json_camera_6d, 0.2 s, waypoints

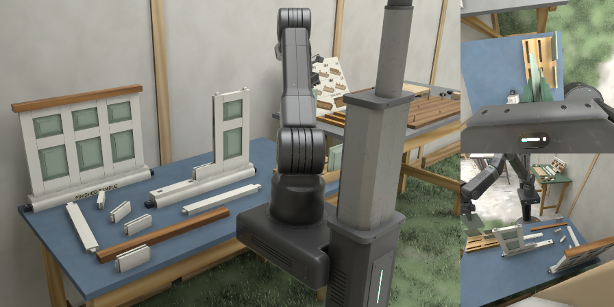R 315 -216 1843, 21 84 50, 62 29 -73, 13. Base. Camera 821, 0 -93 -37
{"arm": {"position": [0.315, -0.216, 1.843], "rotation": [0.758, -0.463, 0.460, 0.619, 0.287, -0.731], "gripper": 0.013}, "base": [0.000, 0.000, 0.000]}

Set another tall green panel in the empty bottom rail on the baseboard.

{"arm": {"position": [0.272, -0.233, 1.813], "rotation": [0.759, -0.460, 0.461, 0.618, 0.286, -0.732], "gripper": 0.000}, "base": [0.000, 0.000, 0.000]}
